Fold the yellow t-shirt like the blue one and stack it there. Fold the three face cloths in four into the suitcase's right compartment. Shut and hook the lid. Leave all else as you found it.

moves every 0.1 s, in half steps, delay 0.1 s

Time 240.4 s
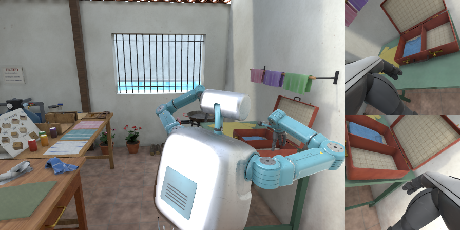C516 R647627515500600500575500566096t515488623i521606624m504606625e657599434 L562605576500600500425500434096t515512623i521394624m504394625e482593576

hold
R504490479
R506472449
R509460426
R511458422
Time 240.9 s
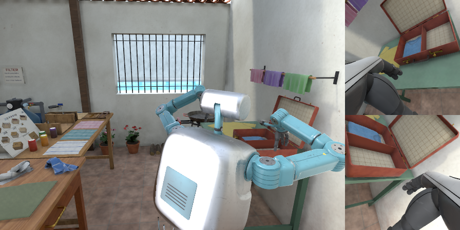C516 R648623508500600500575500566096t515488623i521606624m504606625e658599430 L562605576500600500425500434096t515512623i521394624m504394625e482593576

R511458422
R509458422
R509458422
R511456422
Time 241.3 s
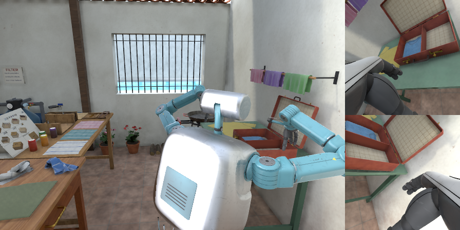C516 R650615492500600500575500566096t515488623i521606624m504606625e659596416 L562605576500600500425500434096t515512623i521394624m504394625e482593576

R511458422e493486430
R509458422e487476425
R507468443e485474443
R503484473
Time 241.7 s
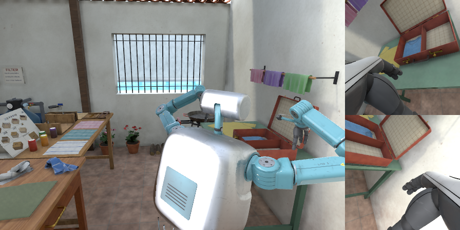C516 R651606475500600500575500566096t515488623i521606624m504606625e657593401 L562605576500600500425500434096t515512623i521394624m504394625e482594576

hold
hold
hold
B500501499
B501504498
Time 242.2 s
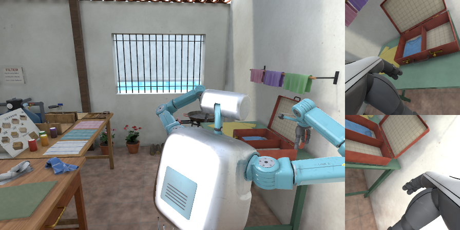C516 R651605474500600500575500566096t515488623i521606624m504606625e656591397 L562605576500600500425500434096t515512623i521394624m504394625e482593576

B503509497
B504514495
B505518493
B506522492
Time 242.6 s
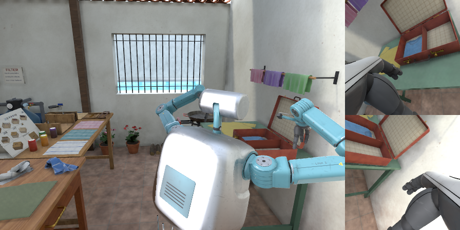C516 R650605476500600500576500565096t515488623i521606624m504606625e654591399 L562605579500600500424500435096t515512623i521394624m504394625e482593580

B507526490
B509531488
B510535487
B511538485
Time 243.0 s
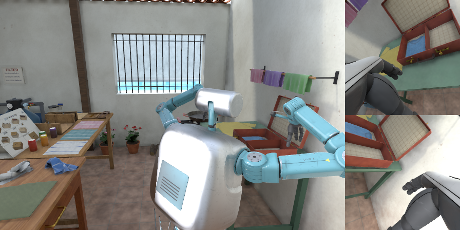C516 R646605482500600500578500563096t515488623i521606624m504606625e648591406 L561605588500600500422500437096t515512623i521394624m504394625e482593592

B512542484
B513545483
B515548481
B516552480
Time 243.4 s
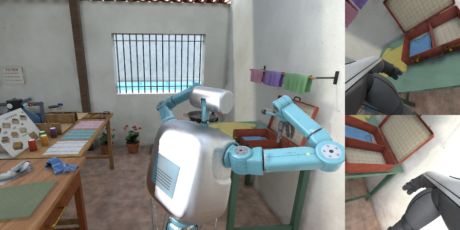C516 R640605494500600500581500559096t515488623i521606624m504606625e638591417 L560605604500600500419500441096t515512623i521394624m504394625e481593611

B516555479
B517557478
B518560477
B518562476
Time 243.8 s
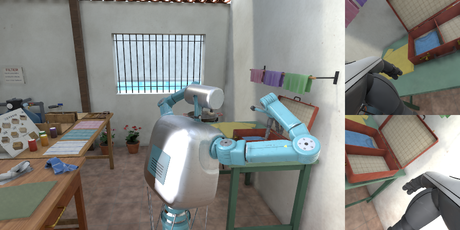C516 R633605509500600500584500553096t515488623i521606624m504606625e626591433 L561605624500600500415500447096t515512623i521394624m504394625e482593636

B519564475
B520566474
B521568474
B521569474
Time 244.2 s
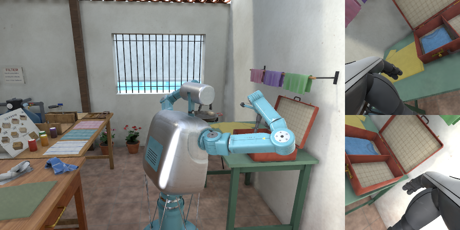C516 R626605527500600500588500547096t515488623i521606624m504606625e613591452 L563605647500600500412500453096t515512623i521394624m504394625e485593666

B521569473
B521570472
B521571472
B521571473
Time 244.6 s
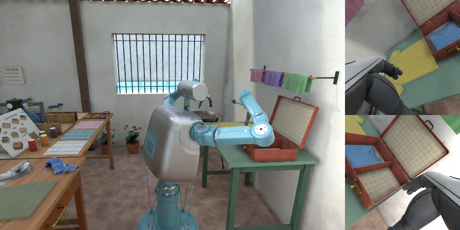C516 R621605548500600500592500539096t515488623i521606624m504606625e601591474 L567605673500600500408500461096t515512623i521394624m504394625e492593697

B521571473
B521570473
B521569473
B521569473
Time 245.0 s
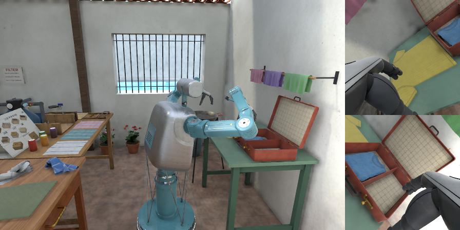C516 R616605569500600500595500531096t515488623i521606624m504606625e591591497 L574605698500600500405500469096t515512623i521394624m504394625e500593729

B521568474
B520566475
B519564475
B518562476
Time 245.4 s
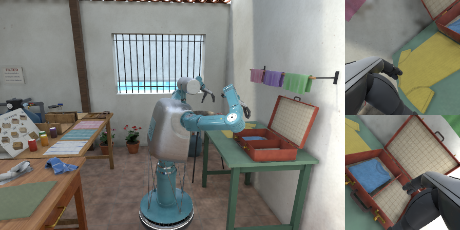C516 R614605590500600500597500524096t515488623i521606624m504606625e583591520 L582605722500600500403500476096t515512623i521394624m504394625e511593759

B518560477
B517558478
B516555479
B516552480
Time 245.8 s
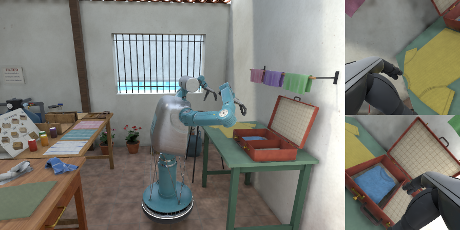C516 R613605609500600500599500517096t515488623i521606624m504606625e577591541 L591605743500600500401500483096t515512623i521394624m504394625e523593784

B515548481
B513545482
B512542484
R498500498 B511539485
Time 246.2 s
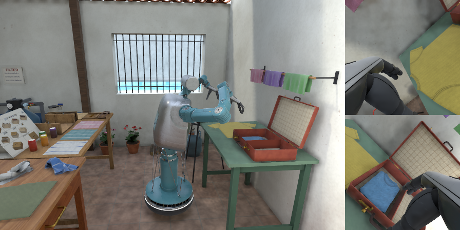C516 R614605624500600500599500511096t515488623i521606624m504606625e574591558 L600605759500600500401500489096t515512623i521394624m504394625e534593804

B510535487
B509530488
B508526490
B506522491
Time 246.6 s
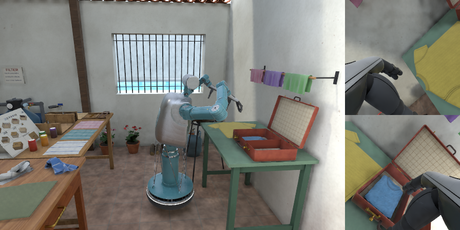C516 R615605634500600500600500507096t515488623i521606624m504606625e572591571 L606605770500600500400500494096t515512623i521394624m504394625e543593818

B505518493
B504514495
B502510496
B501505498
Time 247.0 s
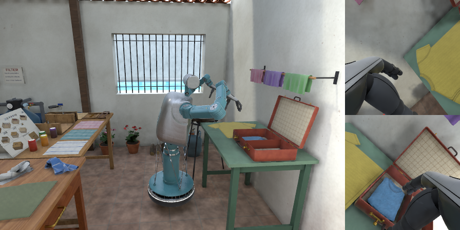C516 R615605640500600500600500504096t515488623i521606624m504606625e571591577 L610605776500600500400500496096t515512623i521394624m504394625e548593826

hold
hold
hold
hold
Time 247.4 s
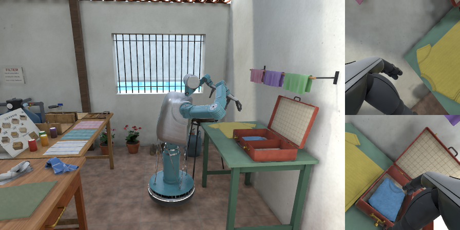C516 R615605641500600500600500504096t515488623i521606624m504606625e571591578 L610605777500600500400500496096t515512623i521394624m504394625e548593827

B501500500
B509504500
B522509500
B533514501
B535515501
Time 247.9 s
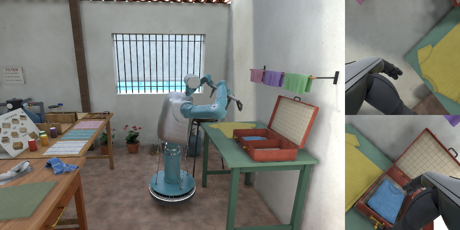C516 R619604642500600500600500504096t515488623i521606624m504606625e575591580 L614604778500600500400500496096t515512623i521394624m504394625e552593829

B526511501
B511504500
hold
hold
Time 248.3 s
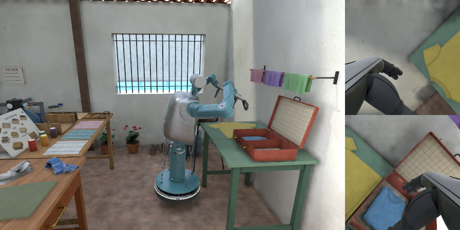C516 R631605648499600500600501504096t515488623i521606624m504606625e587591586 L626605784500600500400500496096t515512623i521394624m504394625e563593834

hold
hold
hold
R502502502 L504502498m500501500
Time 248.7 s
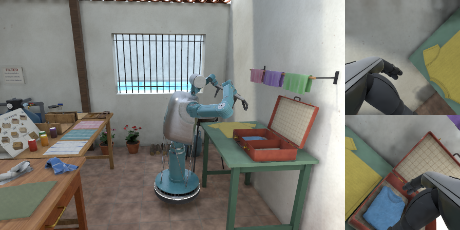C516 R630605648500600500600500504096t515488623i521606624m504606625e586591585 L625605784500600500400500496096t515512623i521394624m504394625e563593833

R522514513t500506501i500494501m500494500 L533516486t500494501i500506501m500506500
R543528525t500511501i500489501m500488500 L565534474t500489501i500511501m500512500
R554536532500498500500t500511501i500488501m500488500 L583542468t500488501i500512501m500512500
R555534534t500512500i500488500m500488500 L583542468500498500500t500487500i500512500m500512500
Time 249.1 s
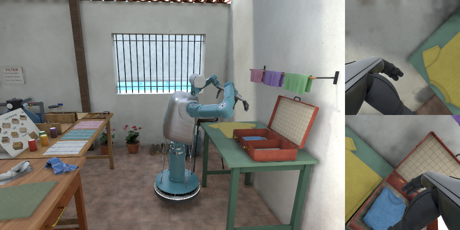C516 R635608650500600500600500504090t515494624i521599626m504600625e589592587 L631608781500600500400500496090t515506624i521401626m504400625e568594831

R553532534t500512500i500489500m500488500 L580540466t500488500i500511500m500512500
R552534532t500512500i500490500m500488500 L580540466t500488500i500510500m500512500
R552536532t500512500i500489500m500488500 L580540466t500488500i500511500m500512500e550506466
R552536532500498498500t500511500i500489500m500488500 L581540468500498498500t500489500i500511500m500511500e550504462
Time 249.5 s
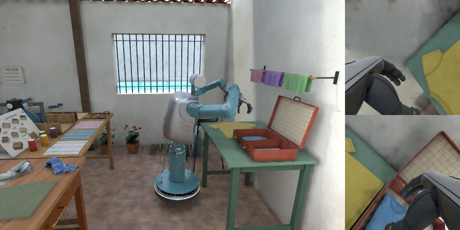C516 R646615657499600500600501505060t515509624i521584626m504584625e596595593 L648617773499600500400499495059t515490624i521416626m504416625e580596824

R552534532t500509500i500495500m500495500 L581540468t500492500i500505500m500505500
R552534532t500502500i500496500m500496500 L583542468t500498500i500504500m500504500
R553534534502498500500t500502500 L583542468t500502500m500501500
R553534534t500504499i500494499m500497499e522510534 L582540466t500496499i500506499m500503499
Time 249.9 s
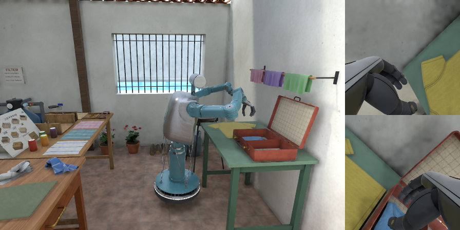C516 R658622664500600499600500506040t515520625i521575626m504574625e602598600 L665625766499600500400499494039t515480625i521425626m504426625e591597815

R552534532t500501500i500499500m500499500 L582540466500498498500t500498500i500501500m500501500
R552534532t500501500 L583540468t500495500i500503500m500502500
R552534532500498498500 L581542468t499500500i500498500m500500501
R554534532 L580540466t500501500
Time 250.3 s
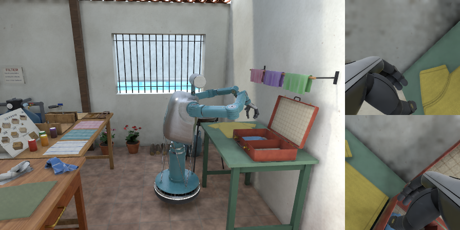C516 R669630670499600500600501506036t515521624i521572626m504572625e607601608 L682634759499600500400499493034t515478624i521429625m504428625e601600801

R552534532 L582540466m500499500
R550536530 L579540468500498496500
R539548519 L554544481
R527562505 L530548494
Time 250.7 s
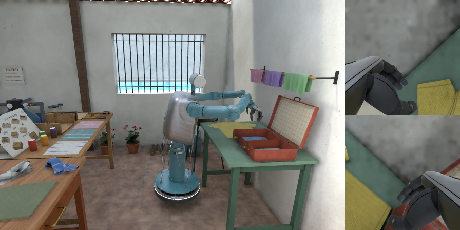C516 R680637677499600500600501507035t515522624i521572626m504572625e612604618 L699643752499600499400499493036t515479624i521427625m504428625e610604781

R518568498e500528500 L516550502502500498500
R518570498 L514552500
R518570498 L514550502
R516566498 L512548501
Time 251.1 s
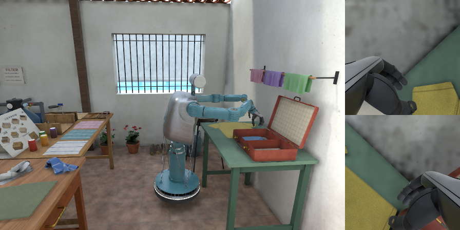C516 R685651677500600500600500507035t515522624i521572626m504572625e613610620 L704653751500600500400500493036t515479624i521427625m504427625e611609774

R510542499 L508530501
R504516500
hold
hold
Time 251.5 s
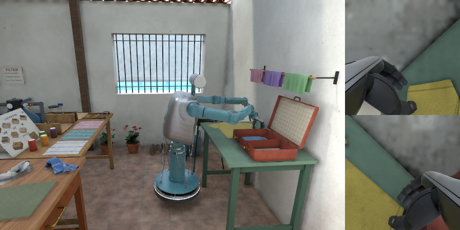C516 R688660677500600500600500507035t515522624i521572626m504572625e613615621 L705660751500600500400500493036t515479624i521427625m504427625e611612770

R502510500 L502512502
R504522500 L504522501
R504528500 L504528501
R504524498 L502526502
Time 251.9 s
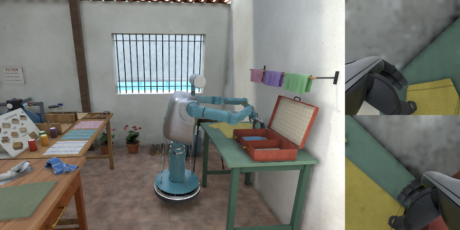C516 R688662677500600500600500507035t515522624i521572626m504572625e613616622 L706662751500600500400500493036t515479624i521427625m504427625e611613768

R502514498 L502516502
R500506500
L500500500
hold
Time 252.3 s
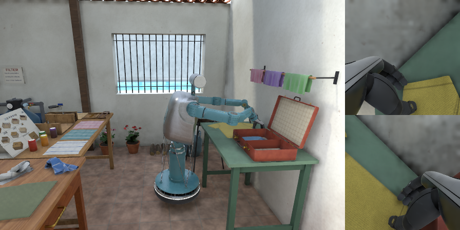C516 R688666676500600500600500507035t515522624i521572626m504572625e613618622 L706666751500600500400500492036t515479624i521427625m504427625e611614766

hold
hold
R500502500 L500502500
R500504500 L500506500
R500506500 L500506500
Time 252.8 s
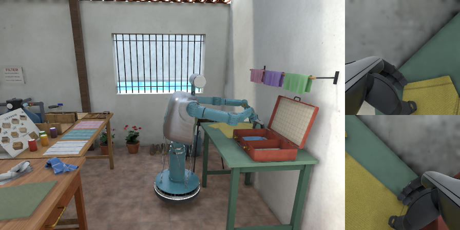C516 R688666676500600500600500507035t515522624i521572626m504572625e613618622 L706666751500600500400500492036t515479624i521427625m504427625e611614766

R502506500 L500506500
R500506500 L500506500
R500506500 L500506500
R500506500 L500506500
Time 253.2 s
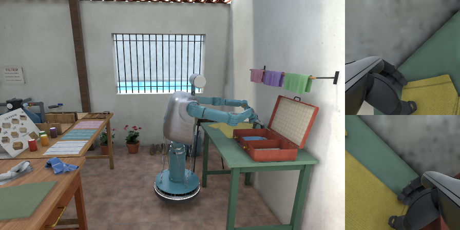C516 R688667677500600500600500507035t515522624i521572626m504572625e612618622 L706667751500600500400500492036t515479624i521427625m504427625e611615766

R500506500 L500506500
R500506500 L500506500
R500506500 L500504500
R500506500 L500504500
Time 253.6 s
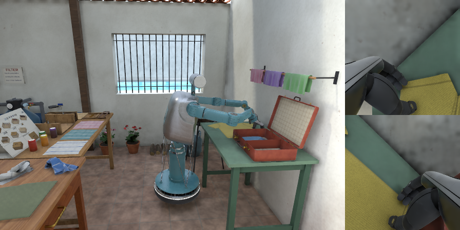C516 R688668677500600500600500507035t515522624i521572626m504572625e612619622 L706668751500600500400500493036t515479624i521427625m504427625e611615766

R500506500 L500504500
hold
hold
hold
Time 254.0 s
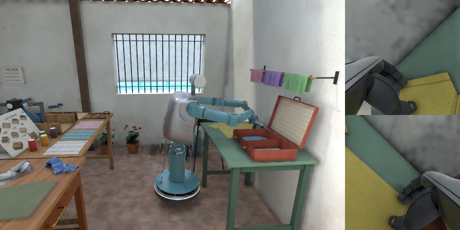C516 R688670677500600500600500507035t515522624i521572626m504572625e612620622 L706669752500600500400500492036t515479624i521427625m504427625e611616765

R500500500 L500502500
R500504500 L500504500
R500506500 L500506500
R500506500 L500506498
R500504500 L500506498
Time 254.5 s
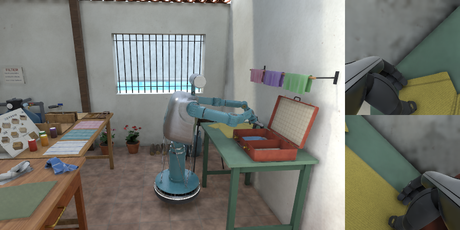C516 R688670677500600500600500507035t515522624i521572626m504572625e612620622 L706670752500600500400500492036t515479624i521427625m504427625e611616765

R500506500 L500506500
R500508500
L500506500
Rt500499500 Li500501500
R500508500
hold
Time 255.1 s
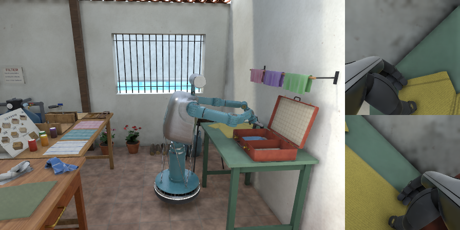C516 R688671677500600500600500507036t515521624i521572626m504572625e612620622 L706670751501600500400501493036t515479624i521428625m504428625e611616765

L500508500
Lt500499500
Ri500501499m500501500 L500506500
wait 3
R498506498t500504500i500497500m500496500 Lt500495500i500504500m500505500
R496506499i500497501 L496506500
R494506499t500504500i500497501m500496500 L494506501t500495500i500504500m500505500
R494508499t500504500i500497500m500496500 L492506501t500496500i500504500m500505500
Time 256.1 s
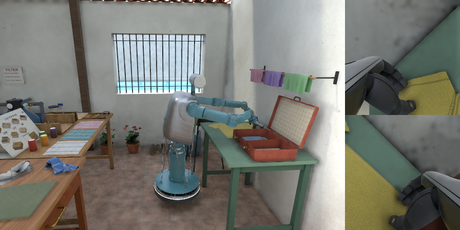C516 R688671676500600500600500507032t515523624i521571625m504570625e612620622 L706670751501600500400501493030t515476624i521430625m504431625e611617766

R494508499t500504500i500495500m500496500 L492506501t500496500i500504500m500505500
R494508499i500495500m500496500 L494508501t500496500i500504500m500505500
R494508499t500503500i500495500m500496500 L494508501t500496500i500504500m500505500
R494508499t500503500i500495500m500496500 L492508501t500496500i500504500m500505500
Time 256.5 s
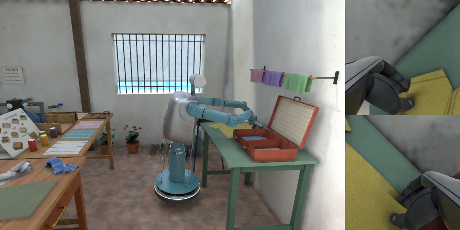C516 R687671676500600500600500507023t515528624i521566625m504565625e612621621 L705670751501600500400501493020t515471624i521435625m504437625e611617770

R492508499t500503500i500495500m500496500 L492508501t500496500i500504500m500505500
R492508499t500503500i500495500m500496500 L492508501t500496500i500504500m500505500
R494508497t500503500i500495500m500496500 L492508501t500496500i500505500m500505500
R494508497t500503501i500494500m500496501 L492510501t500496500i500505500m500505500
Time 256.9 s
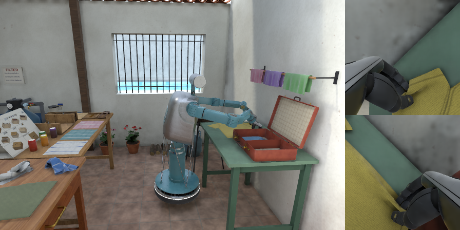C516 R685671676501600500600499507013t515532624i521561626m504560625e611621620 L703670751501600500400501493010t515466624i521440625m504443625e610618774

R494508499i500494500m500496501 Lt500496500i500505500m500505500
Rt500503500i500494500m500495500 L496508502t500496500i500505500m500505500
Rt500505500i500493499m500494499 Lt500496500i500505500m500505500
R498510498t500505500i500493499m500494500 Lt500495500i500505500m500505500
